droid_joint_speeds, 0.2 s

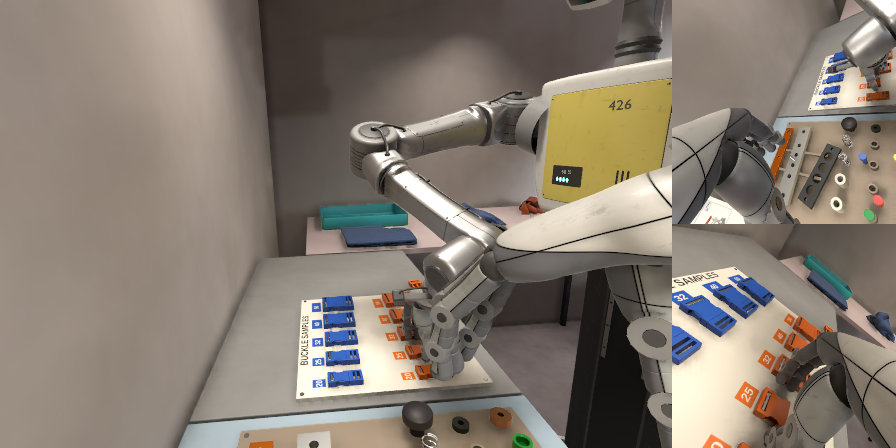R joints 83 19 -101 106 94 -100 -152, 464 -48 832, -1 -5 -100, -23 -97 5, 52, tips 13 16 134, 26 84 136, 7 84 136, -11 44 66. L joints 59 85 -54 111 109 -55 -24, 602 343 1066, 0 0 -100, -50 86 0, 104, tips 9 10 133, 25 -112 135, 6 -113 135, -11 -113 131. Torso joints 752. Base. Camera 789 488 1224, -29 -93 -23, -95 30 -4

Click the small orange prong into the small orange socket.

[0.11, 0.07, 0.05, 0.11, 0.12, -0.01, 0.05, 0.46, 0.000, 0.000, 0.000, 0.000, 0.000, 0.000, 0.000, 0.000, 0.000, 0.000, 0.001, 0.013, 0.01, 0.00, 0.00, 0.00, 0.00, -0.01, 0.00, 0.00, 0.000, 0.000, 0.000, 0.000, 0.000, 0.000, 0.000, 0.000, 0.000, 0.000, 0.000, 0.000, -0.004, 0.000, 0.000, 0.00]
